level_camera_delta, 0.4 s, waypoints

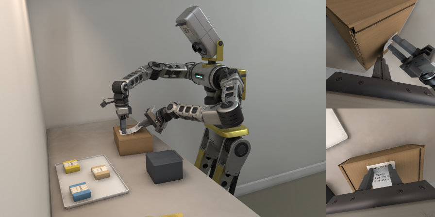R -208 402 1278, 0 100 0, -28 0 96, 41. L -120 385 1291, -77 44 46, -55 -82 -15, 0. Base. Camera 1371, -1 23 97, 100 4 0

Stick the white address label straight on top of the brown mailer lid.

R499503501500500500501 L500500500500500500516
